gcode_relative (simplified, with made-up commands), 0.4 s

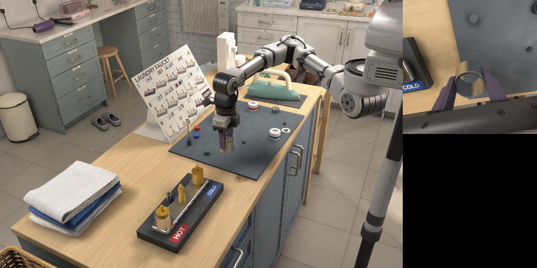R 629 160 110, 0 0 -100, 6 -100 0, 46. Base. Camera 106 1108 838, 46 -70 -54, -85 -52 -5

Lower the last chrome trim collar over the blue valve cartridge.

G91 G1 X7.9 Y98.9 Z46.8 A-0.5 B-0.2 C0.0 S36.6
